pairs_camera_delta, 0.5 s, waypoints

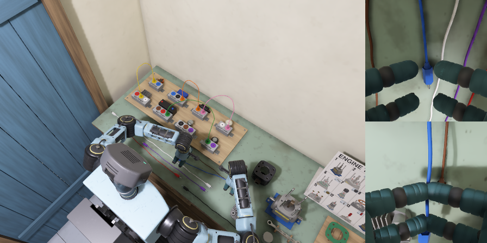R 256 328 1382, 8 56 82, 63 -67 40, 0, tips 19 -4 109, 19 7 109, -19 5 110, -19 -4 110. L 1 201 1481, -3 49 87, -55 72 -42, 12, tips 19 14 109, 19 -14 109, -19 -14 109, -19 15 109. Base. Camera 1408, -3 -53 -85

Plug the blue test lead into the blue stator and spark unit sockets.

R: position x=+0 y=+0 z=+0 thumb thumb_x=+0 thumb_y=+18 thumb_z=-19 index index_x=+0 index_y=-26 index_z=-32 middle middle_x=+0 middle_y=-25 middle_z=-33 ring ring_x=+0 ring_y=+25 ring_z=-34 | L: position x=+21 y=+36 z=+36 rotation rx=-0.2 ry=-2.4 rz=-4.4 grip=+1 thumb thumb_x=+0 thumb_y=+0 thumb_z=+0 index index_x=+0 index_y=+0 index_z=+0 middle middle_x=+0 middle_y=+0 middle_z=+0 ring ring_x=+0 ring_y=+0 ring_z=+0 | base forward=+0 left=+0 turn_left=+0.0
